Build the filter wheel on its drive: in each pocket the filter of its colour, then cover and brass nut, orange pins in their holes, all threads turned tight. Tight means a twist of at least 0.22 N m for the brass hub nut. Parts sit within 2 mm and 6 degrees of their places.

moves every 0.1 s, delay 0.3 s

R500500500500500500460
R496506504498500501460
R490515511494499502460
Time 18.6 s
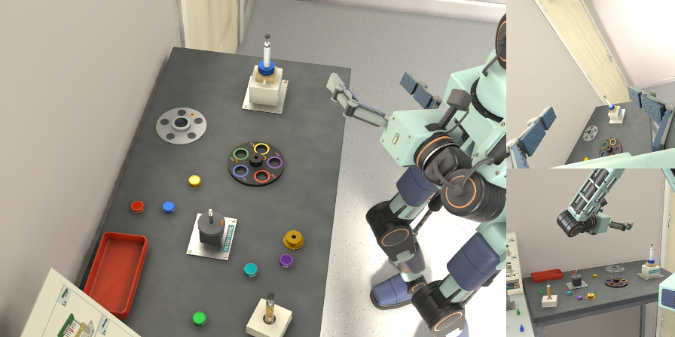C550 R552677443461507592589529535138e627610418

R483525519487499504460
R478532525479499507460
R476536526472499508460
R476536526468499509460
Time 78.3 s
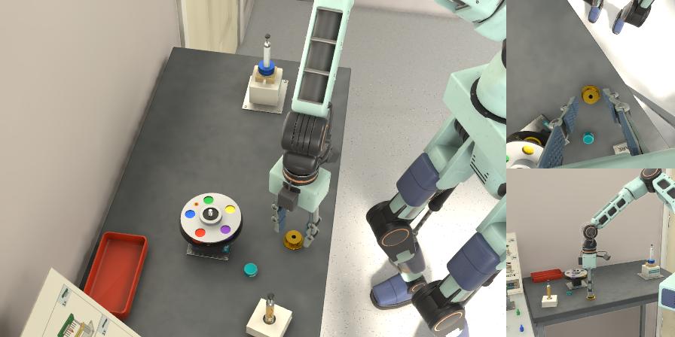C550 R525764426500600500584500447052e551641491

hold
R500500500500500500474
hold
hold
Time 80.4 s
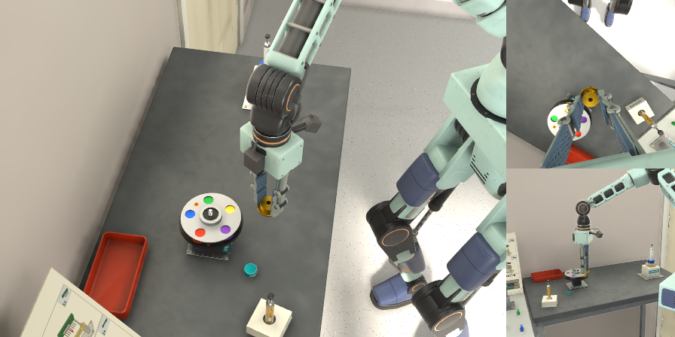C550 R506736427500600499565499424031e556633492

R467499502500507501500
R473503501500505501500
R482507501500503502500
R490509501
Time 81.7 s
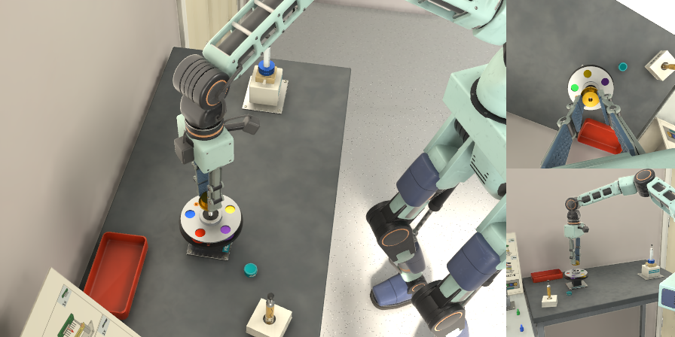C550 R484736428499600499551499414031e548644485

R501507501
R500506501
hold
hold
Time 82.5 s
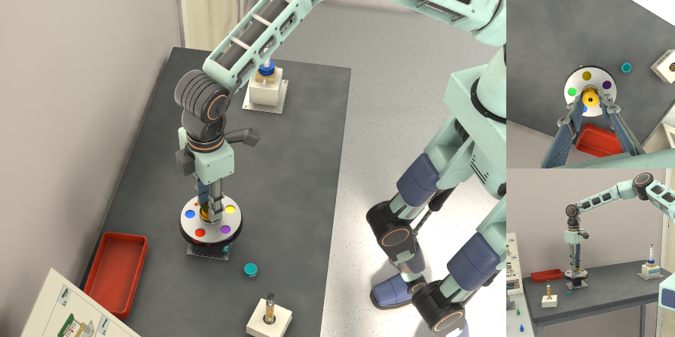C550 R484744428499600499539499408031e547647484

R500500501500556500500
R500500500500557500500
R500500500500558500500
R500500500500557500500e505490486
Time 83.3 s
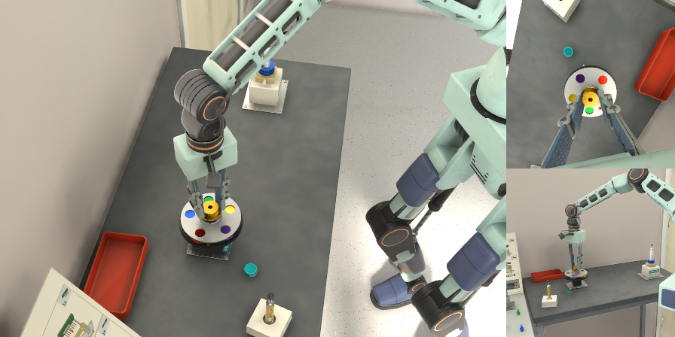C550 R484744428500600499403500474031e550639474

R500500500500558500500e500500500
R500500500500557500500e499501501
R500500500500557500500
R500500500500557500500e500500499
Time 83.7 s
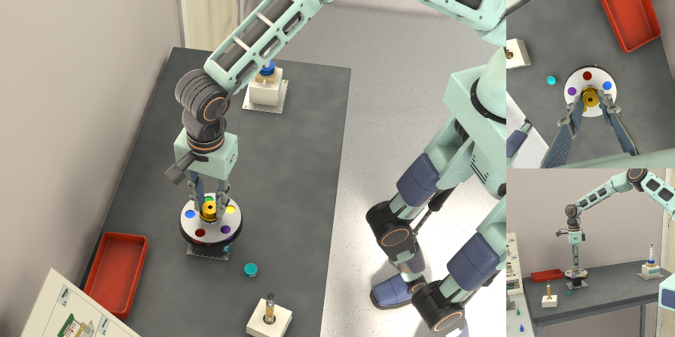C550 R484744428500600499417500556031e550638474

R500500500500558500500e499502503
R500500500500557500500
R500500500500558500500e500500499
R500500500500558500500e499502503
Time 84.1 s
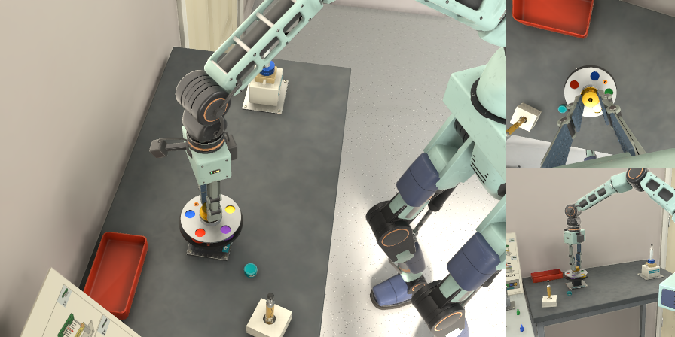C550 R484744428500600499487501599031e550639474

R500500500499557500500e499501501
R500500500500557500500e500500500
R500500500500558500500e500500500
R500500501500556500500e501499499
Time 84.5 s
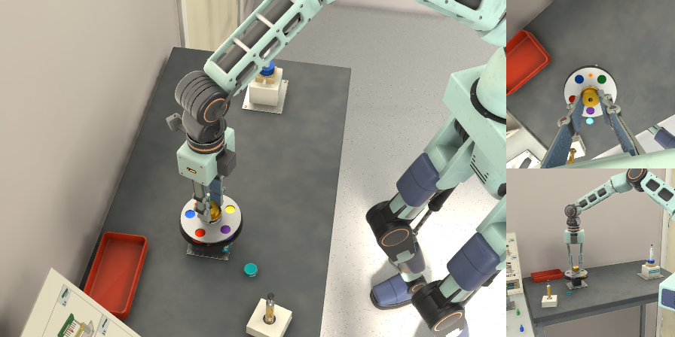C550 R484744428500600499566501575031e550639473

R500500501500557500500e500500500
R500500501500557500500
R500500501500557500500
R500500501500553500500
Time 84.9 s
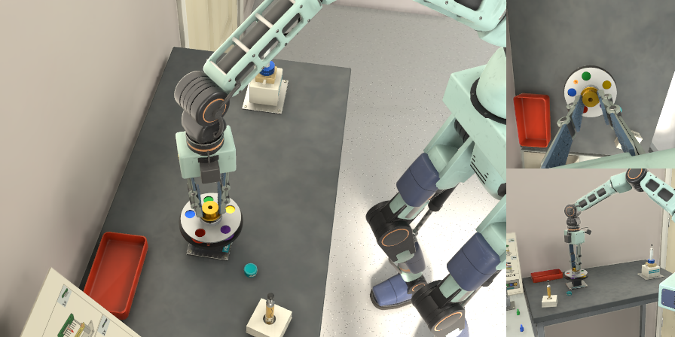C550 R484744428500600500600500498031e550639473

R500500501500534500500
hold
hold
hold
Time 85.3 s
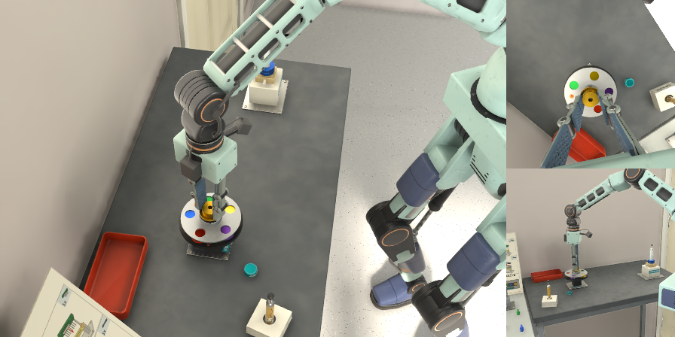C550 R484744428500600499575499433031e552636469

R500500500500500500510
hold
R500500500
hold
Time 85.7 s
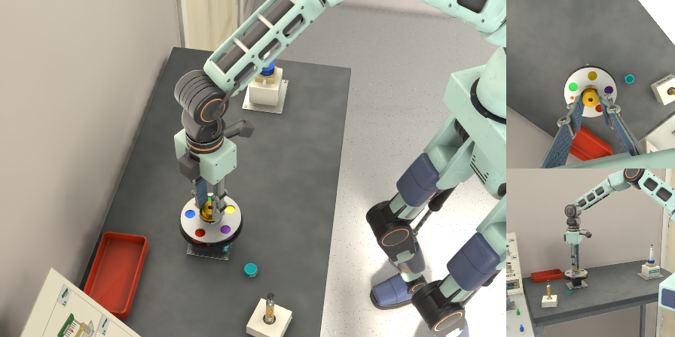C550 R484744428500600499574499432034e552636469

R501500500500487500500
R501500500500464500500
R500500500500447500500
R499500500500442500500
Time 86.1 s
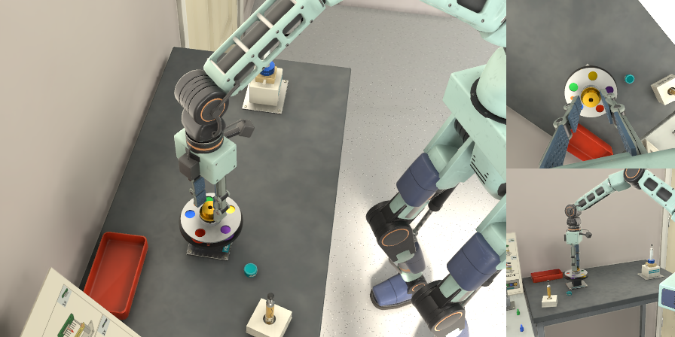C550 R484744428500600499578499438041e552636470

R500500500500441500500
R500500500500441500500
R500500500500442500500
R500500500500441500500
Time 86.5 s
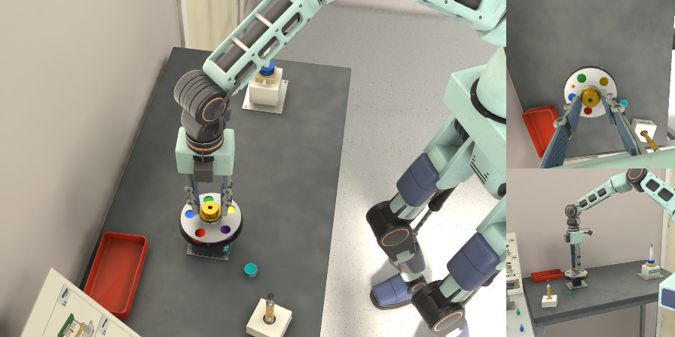C550 R484744428500600499599500516041e550640475

R500500501500441500500
R500501500500441500500
R500500500500441500500e496513513
R500500500500442500500
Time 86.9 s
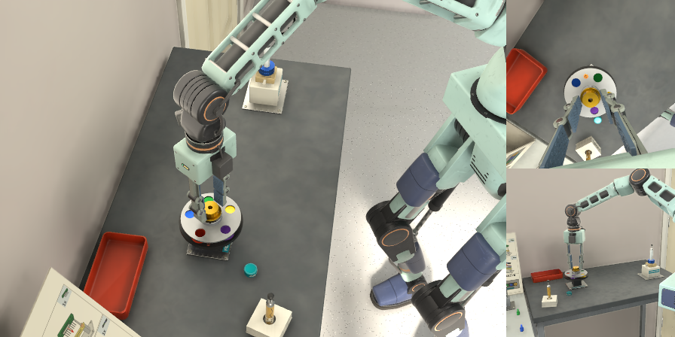C550 R484744428500600499551500586041e548644480

R500500501500442500500
R500500500500441500500
R500501500500441500500
R500501500500442500500
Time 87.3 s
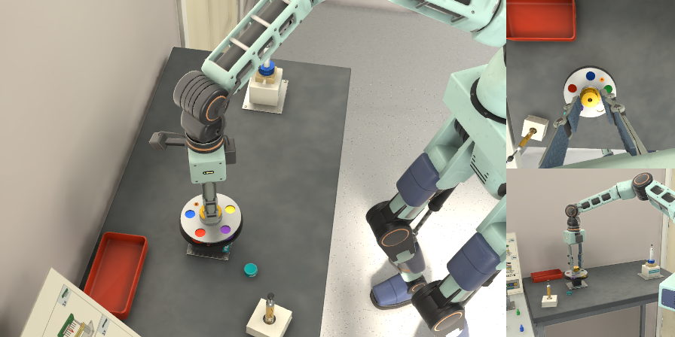C550 R484744428500600500466500594041e546649485

R500500500500442500500
R500500499500441500500
R500500499500441500500
R500500500500441500500
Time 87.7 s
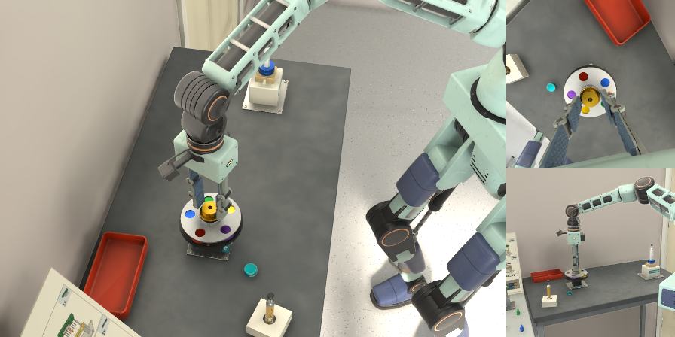C550 R484744428500600500406500533041e545653488

R500500501500441500500
R500501500500442499500
R500500499500441500500
R500500500500442500500e498512505
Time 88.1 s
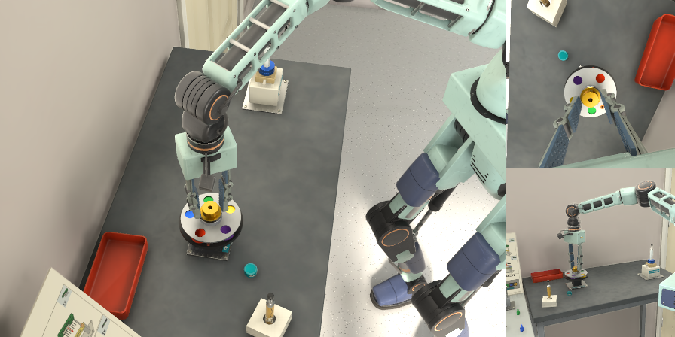C550 R484744428500600499409499458041e545656489

R500500500500442500500
R500500500500441500500
R500500500500441500500
R500500501501441500500
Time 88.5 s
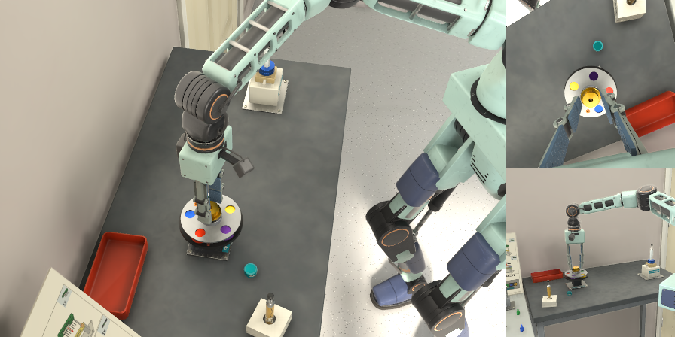C550 R484744428500600499485499401041e544662492

R500501500501455500500
R500500499500477500500
hold
hold
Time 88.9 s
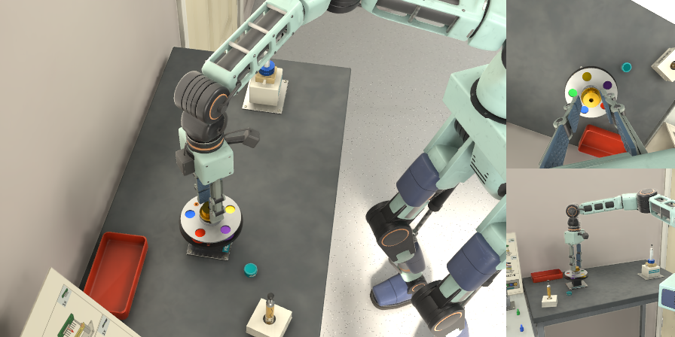C550 R484744428500600499561500421041e543664492

hold
R500500500500501500484
hold
R500500500500500500500
hold
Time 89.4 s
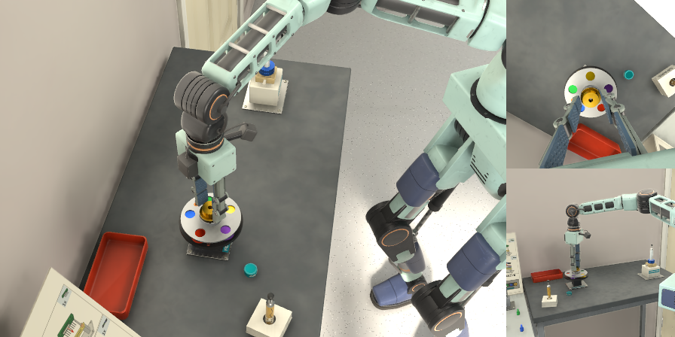C550 R484744428500600499565499424041e543664492

hold
hold
hold
hold
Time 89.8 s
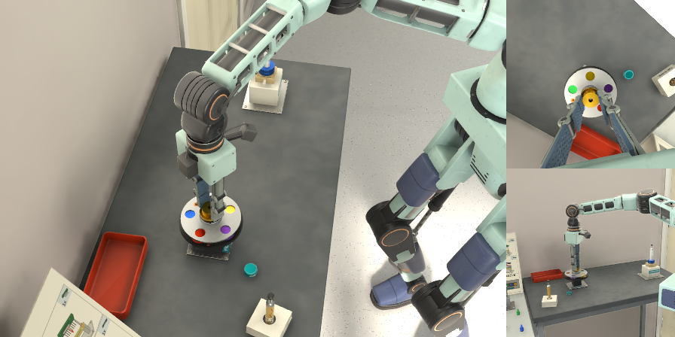C550 R484744428500600499565499424030e543664492

R500500500500513500500
R500500500500536500500
R500500500500552500500e501495499
R500500500500557500500
R500500500500558500500
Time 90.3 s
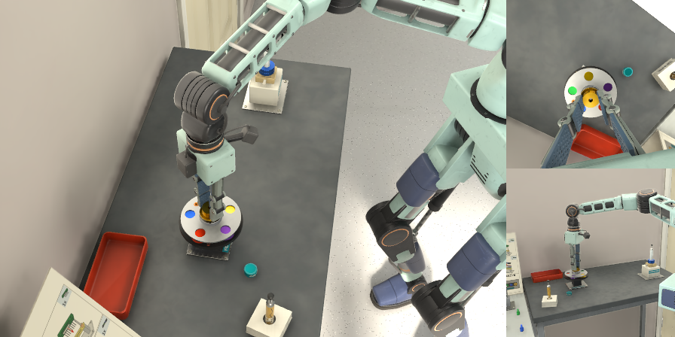C550 R484744428500600499544499410030e543663492

R500500501500557500500
R500500501500557500500
R500500501500558500500
R500500501500558500500e501494498
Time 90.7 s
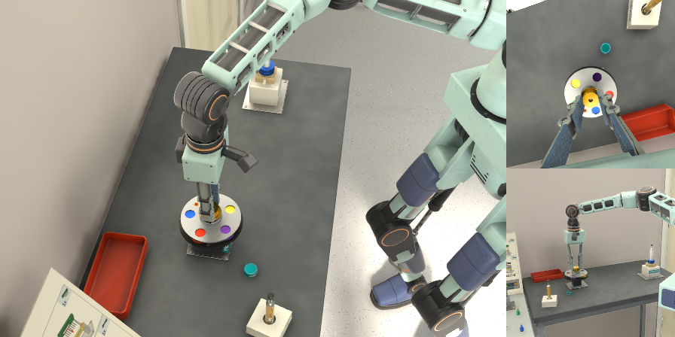C550 R484744428500600499462499408030e544660491

R500500501500558500500
R500500501500557500500
R500500501500558500500
R500500501500558500500
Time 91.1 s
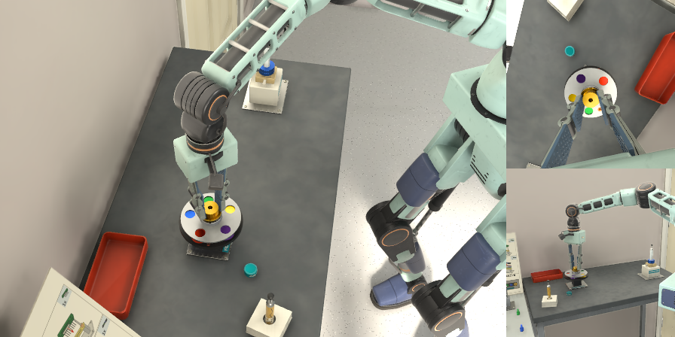C550 R484744428500600499405500470030e544657490

R500500501500558500500
R500500501500557500500
R500500501500558500500
R500500501500558500500
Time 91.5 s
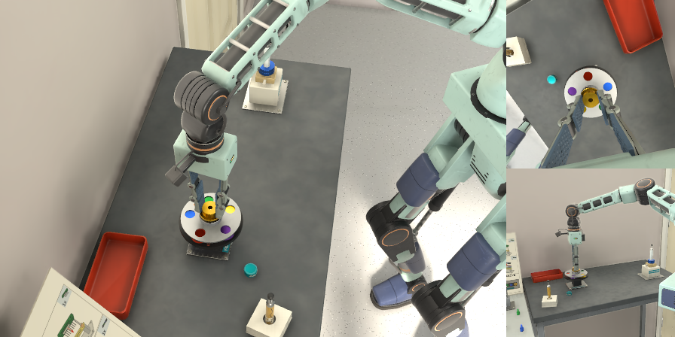C550 R484744428500600499410500543030e545653488

R500500501500557500500
R500500501500558500500
R500500501500558500500
R500500500500557500500
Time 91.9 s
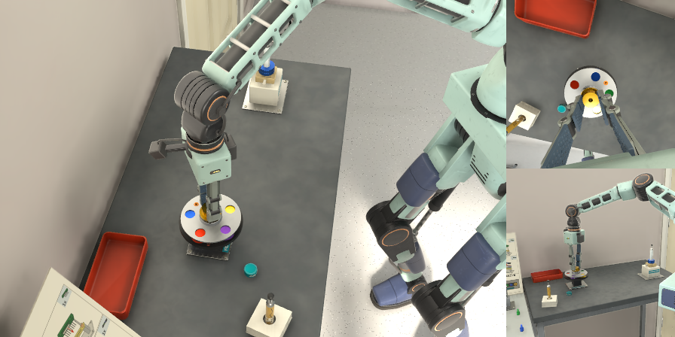C550 R484744428500600499485501599030e547648484

R500500500500557500500
R500500500500559500500e503493492
R500500500500557500500
R500500500500557500500
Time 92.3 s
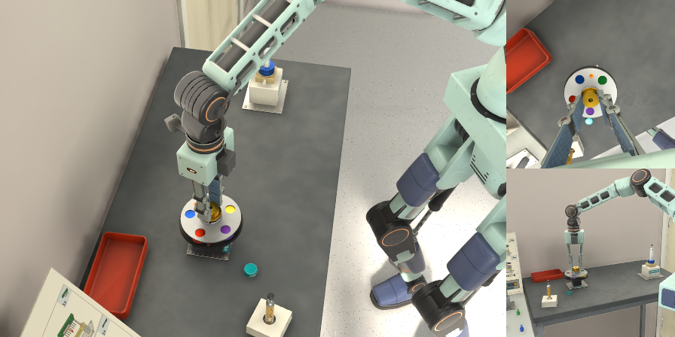C550 R484744428500600499566501575030e548643479

R500500500500557500500
R500500500500559500500
R500500500500558500500
R500500500500544500500
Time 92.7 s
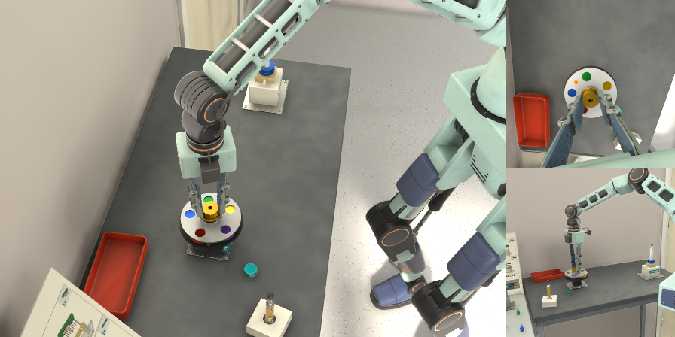C550 R484745428500600499600500499030e550640475

R500500500500522500500
hold
hold
R500500500500500500511
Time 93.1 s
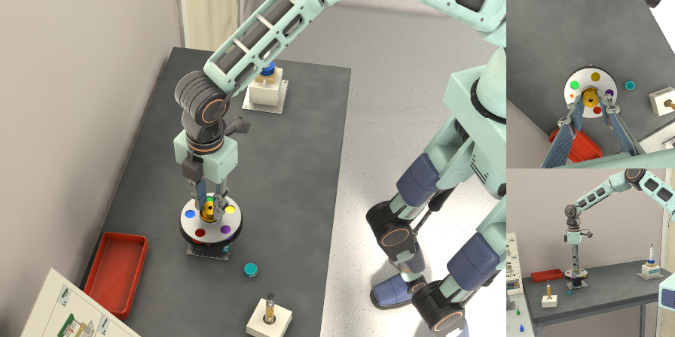C550 R484745428500600499581500441030e551637471

hold
hold
hold
R500500500500496500500
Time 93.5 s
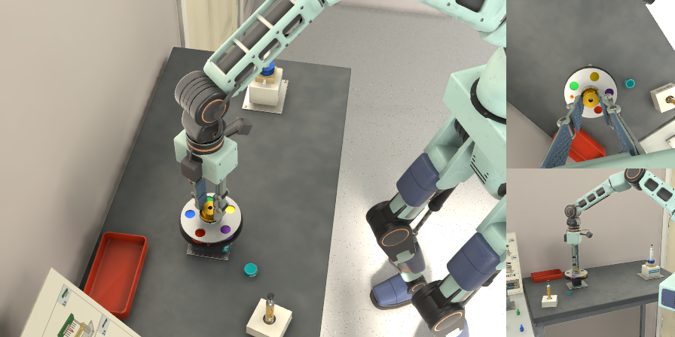C550 R484745428500600499580500440041e551637471

R500500500500476500500
R500500500500454500500
R500500500500444500500
R500500501500443500500
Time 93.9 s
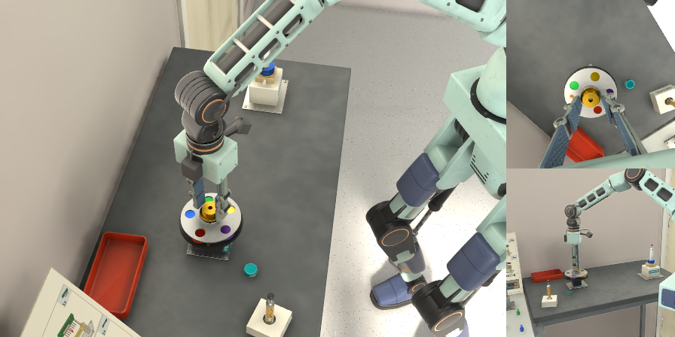C550 R484744428500600499588500453041e551638472

R500500500500442500500
R500501500500443500500
R500500500500442500500
R500500500500443500500
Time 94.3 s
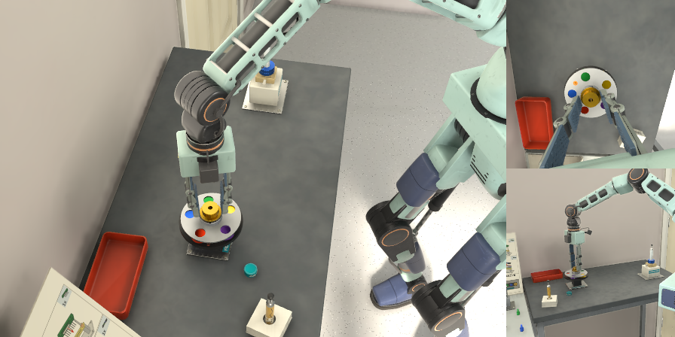C550 R484744428500600499594500535041e549641477

R500500500500442500500
R500500500500443500500
R500500500500442500500
R500500500500443500500
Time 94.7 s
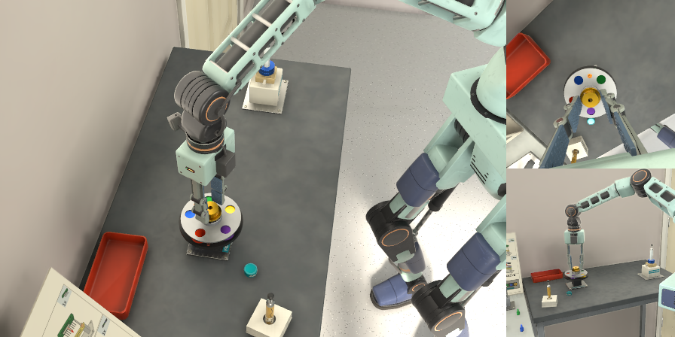C550 R484744428500600499534501594041e547645482

R500500500500442500500
R500500500500443500500
R500501500500442500500
R500501500500442500500
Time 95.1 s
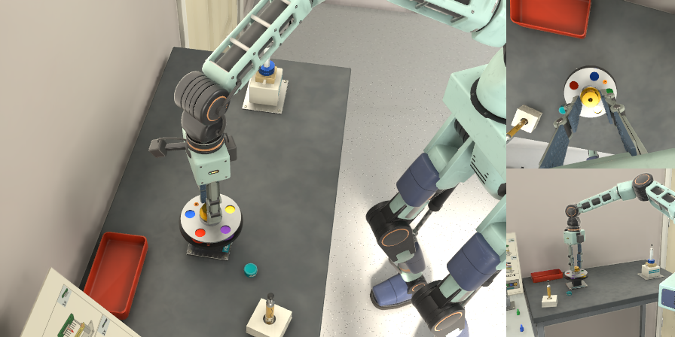C550 R484744428500600499450501587041e546650485

R500500500500442500500
R500500500500443500500e497513507
R500500500500442500500
R499500500500442500500
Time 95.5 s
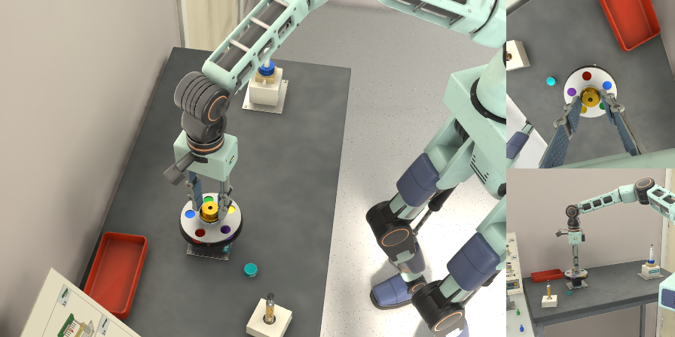C550 R484744428500600499404500529041e545653487

R500500500500442500500
R500500500500443500500
R500501500500442500500
R500500499500442500500
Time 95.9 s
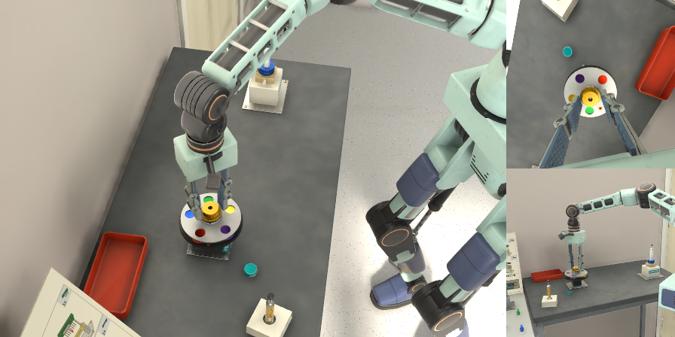C550 R484744428500600499422499437041e544658491

R500500500501442500500
R500500501501442500500
R500500500500442500500e499510504
R500500500500446500500
